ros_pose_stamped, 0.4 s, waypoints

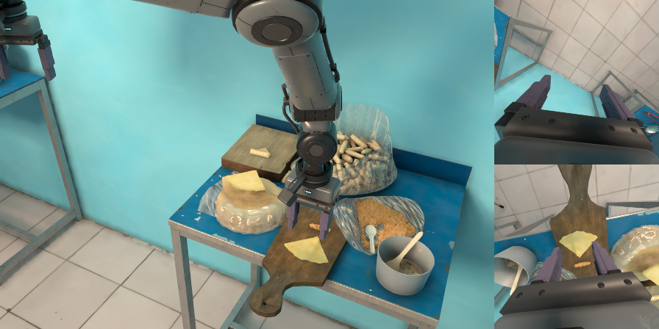R 294 -645 840, 0 0 -100, 40 92 0, 57. L 511 -9 1059, 0 0 -100, 0 100 0, 94. Base. Camera -400 -576 1470, 82 7 -57, 8 -100 0
right_pose: {position: {x: 0.2945, y: -0.6454, z: 0.8405}, orientation: {x: 0.202, y: 0.979, z: -0.002, w: 0.003}}
right_gripper: {position: 0.0570}
left_pose: {position: {x: 0.5110, y: -0.0089, z: 1.0594}, orientation: {x: 0.000, y: 1.000, z: -0.001, w: 0.001}}
left_gripper: {position: 0.0940}
base: {forward: 0.0000, left: 0.0000, turn_left: 0.000}

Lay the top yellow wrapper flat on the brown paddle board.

right_pose: {position: {x: 0.2820, y: -0.6404, z: 0.8785}, orientation: {x: 0.202, y: 0.979, z: 0.000, w: 0.001}}
right_gripper: {position: 0.0940}
left_pose: {position: {x: 0.5112, y: -0.0086, z: 1.0594}, orientation: {x: -0.001, y: 1.000, z: -0.001, w: 0.001}}
base: {forward: -0.0001, left: 0.0006, turn_left: 0.000}
